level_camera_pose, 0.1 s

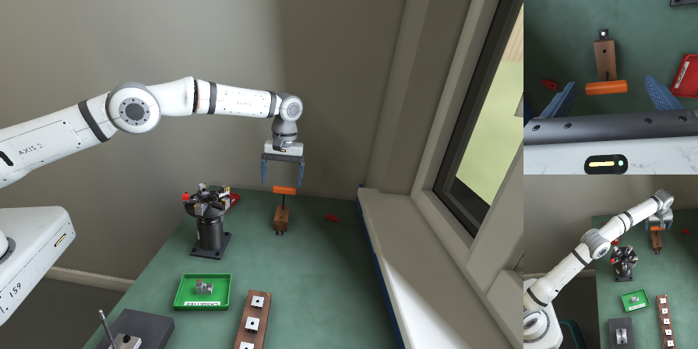R 68 355 700, -1 100 0, -98 -1 19, 98. Base. Camera 514, 1 43 90, 100 -2 0
R517589425499600500402499519098 B500500500

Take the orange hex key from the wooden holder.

R517590425499600500402499519098
